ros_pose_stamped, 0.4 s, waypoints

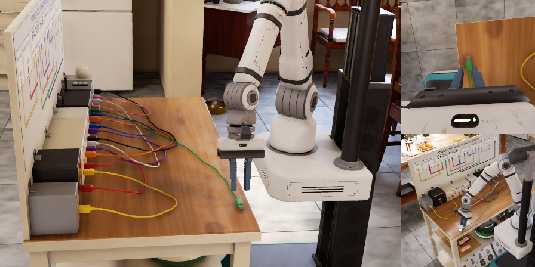R 297 385 815, 0 26 -96, 100 3 1, 22. Base. Camera 555 1654 1471, -11 -92 -37, -99 11 3
pose: {position: {x: 0.2975, y: 0.3849, z: 0.8148}, orientation: {x: -0.689, y: -0.712, z: -0.095, w: 0.092}}
gripper: {position: 0.0219}
base: {forward: 0.0000, left: 0.0000, turn_left: 0.000}

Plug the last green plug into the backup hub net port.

pose: {position: {x: 0.2994, y: 0.3909, z: 0.7740}, orientation: {x: -0.684, y: -0.717, z: -0.094, w: 0.096}}
